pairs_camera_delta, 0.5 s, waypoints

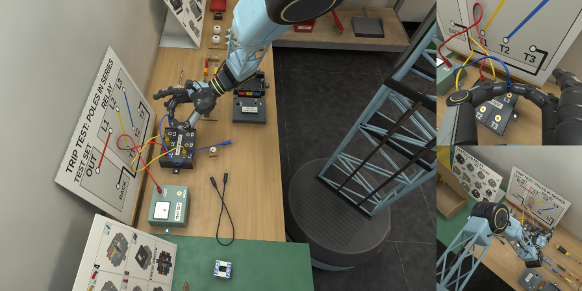R -159 -86 934, -81 52 26, -36 -80 48, 5, tips 0 -16 159, 30 95 176, 0 12 161, -30 95 176. Camera 872, 1 -53 -85

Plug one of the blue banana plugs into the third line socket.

position x=-12 y=+10 z=+16 rotation rx=-1.9 ry=+0.0 rz=+4.7 grip=-4 thumb thumb_x=+0 thumb_y=+13 thumb_z=-8 index index_x=+0 index_y=-3 index_z=+2 middle middle_x=+0 middle_y=-21 middle_z=-14 ring ring_x=+0 ring_y=-2 ring_z=+1
